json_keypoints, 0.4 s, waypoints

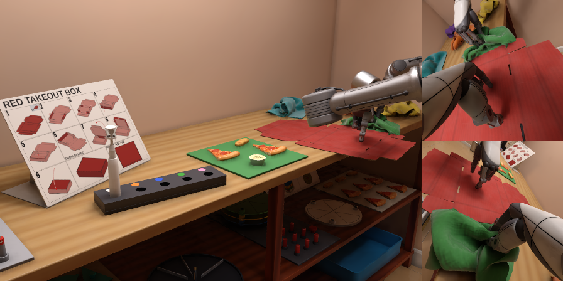R 600 -334 909, 0 0 -100, 33 94 0, 0, tips 17 43 134, 25 57 136, 6 55 136, -11 55 132. L 521 -105 903, -7 12 -99, -50 85 14, 45, tips 12 -8 133, 17 -92 134, 7 -47 80, -11 -43 72. Base. Camera -224 1346 1360, 71 -64 -30, -67 -74 0
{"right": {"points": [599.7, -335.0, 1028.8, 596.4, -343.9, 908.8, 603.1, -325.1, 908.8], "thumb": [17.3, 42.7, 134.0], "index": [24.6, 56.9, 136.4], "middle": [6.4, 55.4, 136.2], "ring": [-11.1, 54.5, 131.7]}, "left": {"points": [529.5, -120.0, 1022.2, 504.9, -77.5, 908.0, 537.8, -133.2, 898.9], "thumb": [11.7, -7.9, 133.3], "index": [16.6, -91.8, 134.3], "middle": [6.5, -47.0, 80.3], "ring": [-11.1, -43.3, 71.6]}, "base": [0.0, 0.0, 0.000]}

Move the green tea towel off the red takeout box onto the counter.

{"right": {"points": [599.9, -334.4, 1027.7, 590.1, -361.9, 907.6, 609.8, -306.0, 907.8], "thumb": [14.2, 22.6, 134.2], "index": [24.7, 78.1, 135.9], "middle": [6.6, 77.8, 135.0], "ring": [-11.1, 80.0, 130.5]}, "left": {"points": [529.9, -119.5, 1002.7, 505.8, -77.5, 890.3, 529.4, -118.1, 880.4], "thumb": [11.8, -7.5, 133.2], "index": [18.4, -73.5, 134.7], "middle": [6.7, -46.7, 80.4], "ring": [-11.1, -43.0, 71.2]}, "base": [-0.1, -0.2, 0.000]}
